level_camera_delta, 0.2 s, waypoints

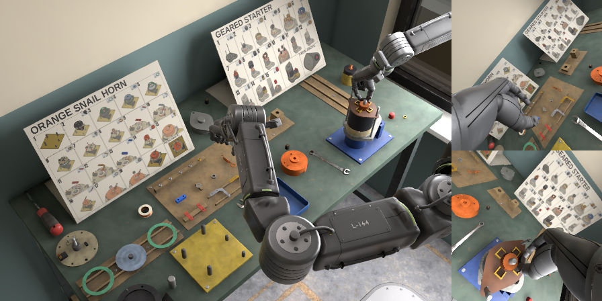R 397 992 1101, 19 97 -15, -70 24 67, 5, tips 12 27 104, 13 52 105, 6 37 58, -9 34 52, -18 33 47. L 3 892 818, 0 100 0, 44 0 -90, 14, tips 13 -21 104, 13 -58 106, 5 -37 62, -8 -34 55, -18 -33 49. Base. Camera 1164, -1 74 67, 100 1 0

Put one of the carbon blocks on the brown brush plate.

R500500500500500500495t501508498i501493498m500500498r500500499l501501498 L500500500500500500501t500500500i500500500m500500500r500500500l500500499 B500500500
